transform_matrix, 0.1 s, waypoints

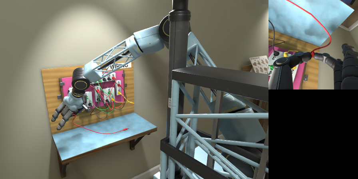R -209 809 916, -5 55 -84, -97 -24 -10, 5, tips 0 -17 157, 30 101 174, 0 11 160, -30 95 176. Base. Camera -499 -143 1342, 58 76 -29, 79 -61 -1
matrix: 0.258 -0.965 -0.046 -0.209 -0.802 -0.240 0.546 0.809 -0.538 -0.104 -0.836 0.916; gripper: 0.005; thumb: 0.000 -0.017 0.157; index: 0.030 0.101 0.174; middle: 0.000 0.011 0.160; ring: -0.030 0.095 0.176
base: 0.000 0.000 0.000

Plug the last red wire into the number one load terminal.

matrix: 0.125 -0.954 0.273 -0.177 -0.853 0.037 0.521 0.827 -0.507 -0.298 -0.809 0.982; gripper: 0.000; thumb: 0.000 -0.002 0.148; index: 0.030 0.100 0.174; middle: 0.000 -0.012 0.145; ring: -0.030 0.094 0.176
